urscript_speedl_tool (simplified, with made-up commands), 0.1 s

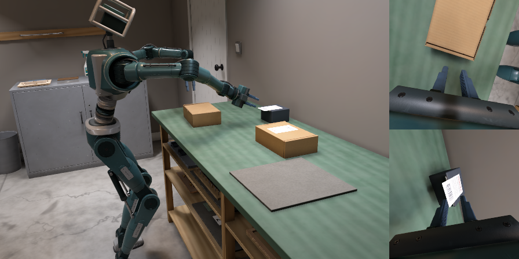R 303 440 1805, 84 45 30, 42 -89 14, 29. L -44 401 2067, 6 97 -23, -95 -2 -32, 28. Base. Camera 560, -2 30 95, 100 5 0

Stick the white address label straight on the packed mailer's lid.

right: speedl(in_tool([-0.005, -0.058, 0.104, -0.34, 0.00, 0.01]), a=5)
right: rq_move(189)
left: speedl(in_tool([0.000, 0.000, 0.000, 0.00, 0.00, 0.00]), a=5)
left: rq_move(190)
set_base([0.000, 0.000, 0.00])
